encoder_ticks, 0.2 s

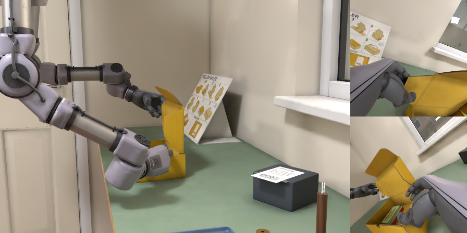R joints -9 9 69 113 -59 -49, 341 -82 880, 0 97 -24, 98 5 18, 44, tips 20 18 124, 23 76 125, 5 76 125, -11 40 66, -27 38 60. L joints -16 9 106 53 -40 15, 432 174 957, 21 -79 -57, -97 -25 0, 21, tips 15 -29 124, 22 -64 125, 5 -65 125, -11 -40 67, -27 -37 60. Torso joints 725. Base. Camera 138 -1232 1180, 23 96 -16, 97 -24 -1
1948,2145,2829,3333,1373,1488,44,20,18,124,23,76,125,5,76,125,-11,40,66,-27,38,60,1870,2147,3250,2651,1595,2215,21,15,-29,124,22,-64,125,5,-65,125,-11,-40,67,-27,-37,60,725,0,0,2048

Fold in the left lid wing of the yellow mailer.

1952,2144,2801,3339,1370,1466,47,2,14,123,23,76,125,5,75,125,-11,40,67,-27,37,59,1865,2149,3256,2650,1594,2219,13,15,-33,124,21,-59,125,5,-60,125,-11,-40,67,-27,-38,60,724,0,0,2048
